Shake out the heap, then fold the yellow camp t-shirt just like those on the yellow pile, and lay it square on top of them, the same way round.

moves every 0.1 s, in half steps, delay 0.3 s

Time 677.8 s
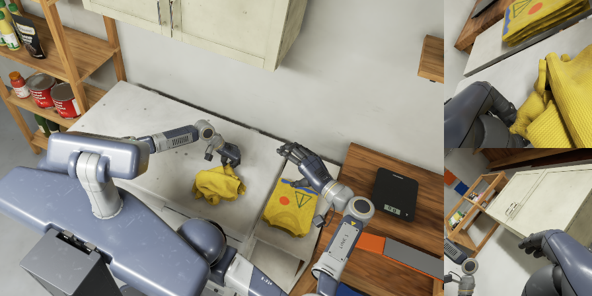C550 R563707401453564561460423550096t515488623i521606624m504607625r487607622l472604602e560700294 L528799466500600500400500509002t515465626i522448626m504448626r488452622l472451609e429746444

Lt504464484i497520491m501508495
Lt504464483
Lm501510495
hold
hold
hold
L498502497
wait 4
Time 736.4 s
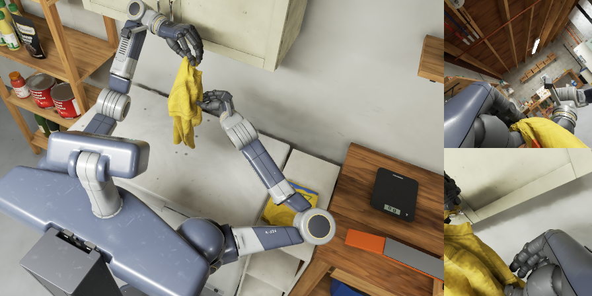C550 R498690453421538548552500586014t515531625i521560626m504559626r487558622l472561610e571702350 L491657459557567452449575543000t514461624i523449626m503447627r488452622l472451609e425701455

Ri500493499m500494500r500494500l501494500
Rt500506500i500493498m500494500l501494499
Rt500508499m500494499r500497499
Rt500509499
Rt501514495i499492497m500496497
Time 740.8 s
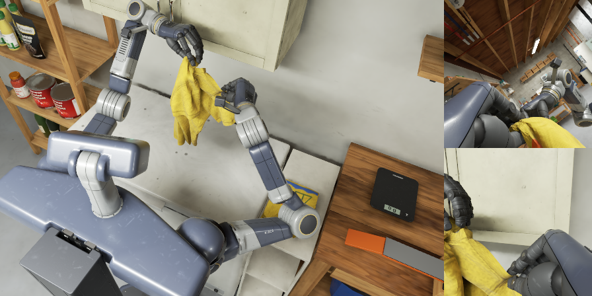C550 R515675448455563563542452577000t514541625i522551626m502548625r487547621l473549609e568716364 L491657459557567452449575543000t514461624i523449626m503447627r488452622l472451609e425701455

R505466492502498468500
R503464493503498467500e492464510
R502462496503498467500
R502462496503498470500
R500466496502498473500e489466509
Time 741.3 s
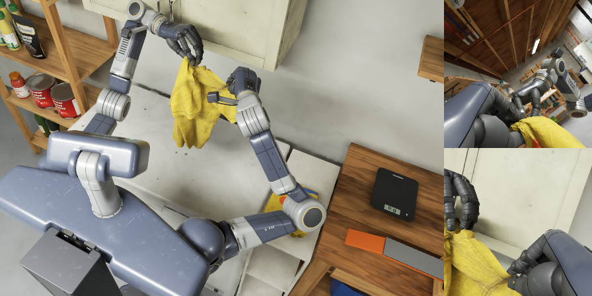C550 R519667446475573563524441577000t514541625i522551626m502548625r487547621l473549609e568704363 L491657459557567452449575543000t514461624i523449626m503447627r488452622l472451609e425701455

R497470495502500473500e486480523
R498476497502500480500e485490526
R498482497502498487500e488494519
R499488498500500493500e494500513
Re497500507
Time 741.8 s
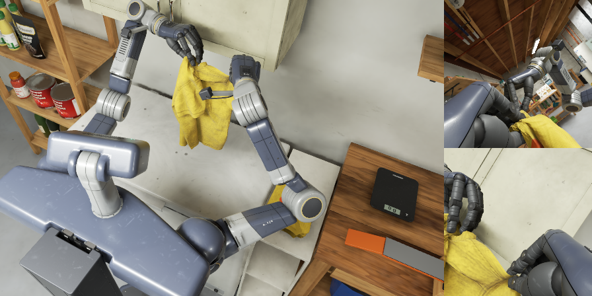C550 R520657446495576565505436576000t514542625i522551626m502548625r487547621l473549609e565695366 L491657459557567452449575543000t514461624i523449626m503447627r488452622l472451609e425701455

hold
R498500497
hold
hold
hold
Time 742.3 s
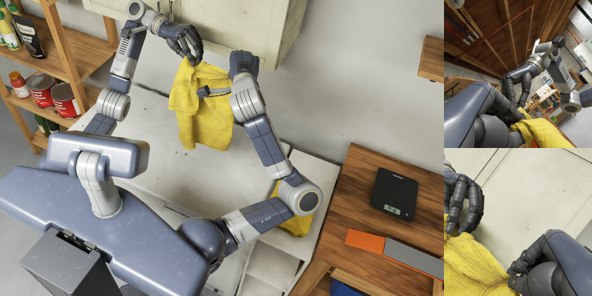C550 R520655446500576565501435576000t514542625i522551626m502548625r487547621l473549609e564694369 L491657459557567452449575543000t514461624i523449626m503447627r488452622l472451609e425701455

hold
hold
hold
hold
hold
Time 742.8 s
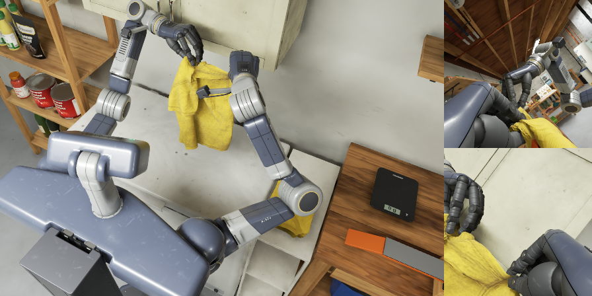C550 R520655446500576565501435576000t514542625i522551626m502548625r487547621l473549609e564694369 L491657459557567452449575543000t514461624i523449626m503447627r488452622l472451609e425701455

hold
hold
hold
hold
hold
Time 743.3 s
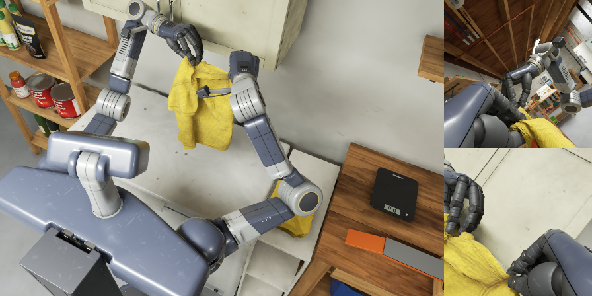C550 R520655446500576565501435576000t514542625i522551626m502548625r487547621l473549609e564694369 L491657459557567452449575543000t514461624i523449626m503447627r488452622l472451609e425701455

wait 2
Lt504475489i496514494m501506496r499496500l499496501
Lt502497497i499496499m501491499r499484501l498484502
Lt501519500i499477501m501476501r499473500l499476501
Lt502525501i499477500m501480500r500478500l501474499
Lt501526501i498480499m501487499r501489499
R498498497 Lt500512500i499490498m500494498r501492499
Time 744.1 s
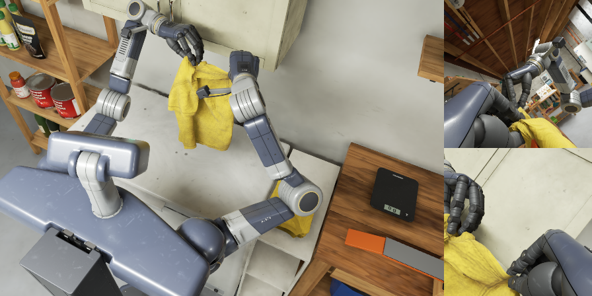C550 R520655446500576565501435576000t514542625i522551626m502548625r487547621l473549609e564694369 L491657459557567452449575543000t513460624i522447626m503445626r487448622l471446610e425701455

Lt500503500i500496499l501497499
Lt500499500
hold
hold
hold
